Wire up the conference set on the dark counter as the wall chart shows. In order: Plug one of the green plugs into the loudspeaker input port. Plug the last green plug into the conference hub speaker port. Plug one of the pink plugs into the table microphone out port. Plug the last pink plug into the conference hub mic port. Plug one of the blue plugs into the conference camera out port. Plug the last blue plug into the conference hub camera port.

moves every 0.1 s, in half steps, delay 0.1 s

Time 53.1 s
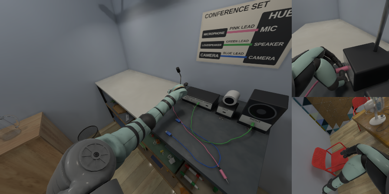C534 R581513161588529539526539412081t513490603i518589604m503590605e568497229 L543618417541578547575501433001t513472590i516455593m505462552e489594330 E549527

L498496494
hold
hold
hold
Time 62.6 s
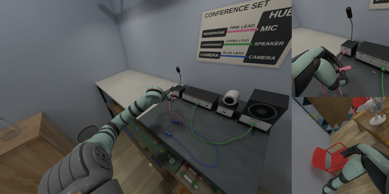C534 R580512161588529539526539412081t513490603i518589604m503590605e568496228 L528594379565575515523499403002t514474591i516456592m505463553e443599329 E549527

L453498588500454506500
L458500578500460506500
L464502566500466504500
L471502552500472502500
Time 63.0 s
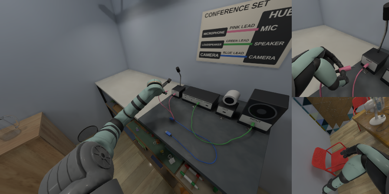C534 R580512161588529539526539412081t513490603i518589604m503590605e568496228 L519594398556576532551499414002t515474591i516456592m505463553e448596332 E549527

L480502537500480502500
L489502521502488502500
Lt501485493i503514490
Lt501490495i502510493m500499499
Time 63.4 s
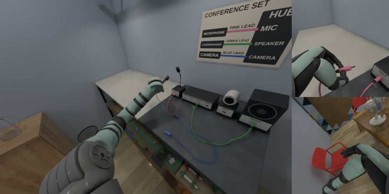C534 R580512161588529539526539412081t513490603i518589604m503590605e568496228 L516595404552577538559500420002t514474591i516456592m505463553e451596333 E549527

L498496496500500502500t501492496i502509494
hold
hold
hold
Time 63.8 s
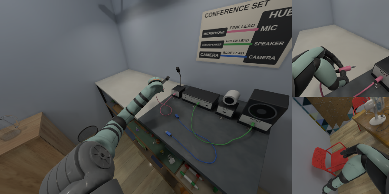C534 R580512161588529539526539412081t513490603i518589604m503590605e568496228 L516595404551577538559500420002t514474591i516456592m505462552e451596333 E549527

L504498494
L519504483500498500500
L538510470500494500500e532514496
L558518457500490500500e550520493
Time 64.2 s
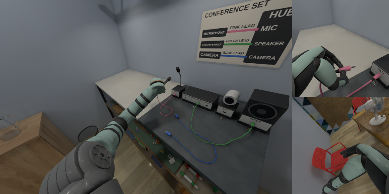C534 R580512161588529539526539412081t513490603i518589604m503590605e568496228 L520597400550577539561500421002t514474591i516456592m505462552e455598332 E549527

L571526452500488500500
L577536454500488500500
L578544464500490500500
L573548482500490500500e575518478
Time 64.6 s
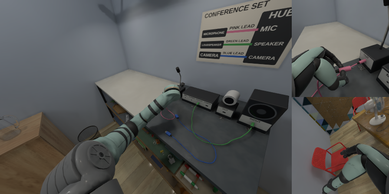C534 R580513161588529539526539412081t513490603i518589604m503590605e568496228 L536606391546577543568500427002t514474591i516456592m505462552e470604328 E549527

L566548498500492500500e569506484
L555540511500494500500t501490495i502510493e554490497
L545530519t501488495i503512492e542480506
L533520520t501487494i503513491e530478508
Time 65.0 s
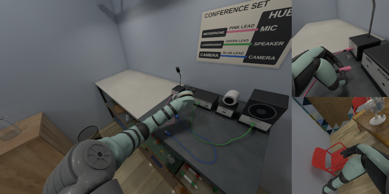C534 R580513161588529539526539412081t513490603i518589604m503590605e568496228 L549616393544578545572500430002t514474591i516456593m505462552e482603325 E549527

L519510517500500500500t502485493i503514490e522482507
L508502508t502484491i504515488e512488505
L500498502t502483491i504516488
Lt502487494i503513491
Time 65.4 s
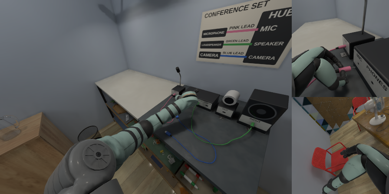C534 R580513161588529539526539412081t513490603i518589604m503590605e568496228 L552618395544578545572500430002t514474591i516456593m505462552e485600326 E549527

Lt501492496i502509494
hold
hold
hold
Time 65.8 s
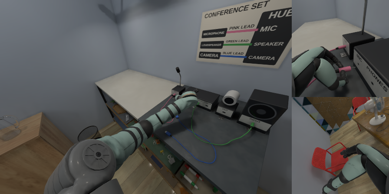C534 R580513161588529539526539412081t513490603i518589604m503590605e568496228 L552618395544578545572500430002t514474591i516456593m505462552e485600326 E549527

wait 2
L498492502
L500488506
L504490508
L506492506
L506494504
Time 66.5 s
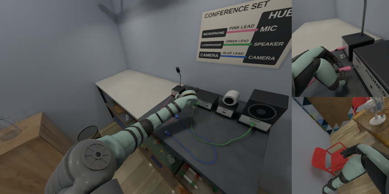C534 R580513161588529539526539412081t513490603i518589604m503590605e568496228 L553617397544578545572500430002t514474591i516456593m505462552e486599327 E549527

L506496504
hold
hold
hold
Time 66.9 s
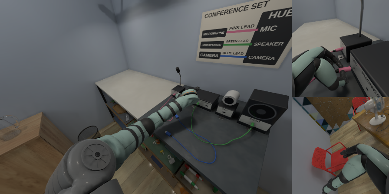C534 R580513161588529539526539412081t513490603i518589604m503590605e568496228 L554617398544578545571500430002t514474591i516456593m505462552e487598327 E549527

L504500500500496500500t502490496i503511493
L508502500500492500500
L512502501500490500500t502488494i503513491
L512502505500490500500t503486493i504514489
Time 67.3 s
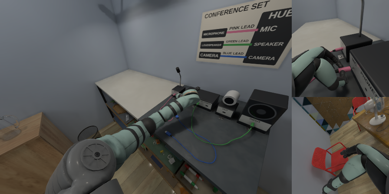C534 R580513161588529539526539412081t513490603i518589604m503590605e568497229 L555617398542578546574500433002t513474591i516456593m505462552e491597327 E549527

L512500507500492500500t503484492i504516488
L512498505500492498500t504482491i504517486
L512498507t505480489i505519484
L514498509i505520483
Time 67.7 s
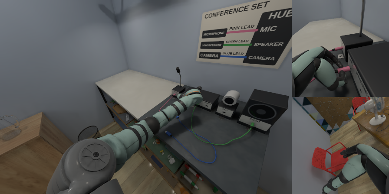C534 R581513161588529539526539412081t513490603i518589604m503590605e568497229 L557618399539578549578500438002t512473590i516456593m505462552e495595326 E549527

L513498511
L514498509
L510496505
L510496505
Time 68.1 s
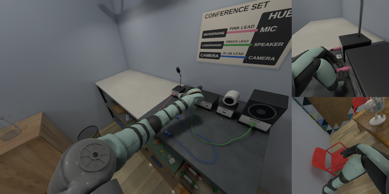C534 R581513161588529539526539412081t513490603i518589604m503590605e569497229 L558618401539578549578500438001t511473590i516456593m505462552e497593326 E549527

hold
hold
L506496500500500500500
L500496496
L498496492
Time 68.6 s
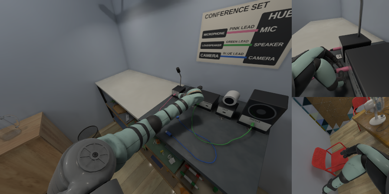C534 R581513161588529539526539412081t513490603i518589604m503590605e569497229 L558618400539578549578500438001t511473590i516456593m505462552e496594326 E549527

L497496490
hold
Lt504480488
hold
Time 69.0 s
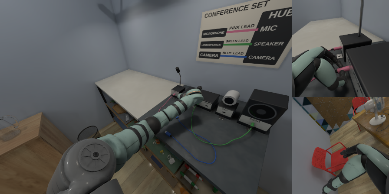C534 R580513161588529539526539412081t513490603i518589604m503590605e568496228 L557618399539578549578500438002t513473591i516456593m505462552e494595325 E549527

hold
L498494496
hold
hold
hold
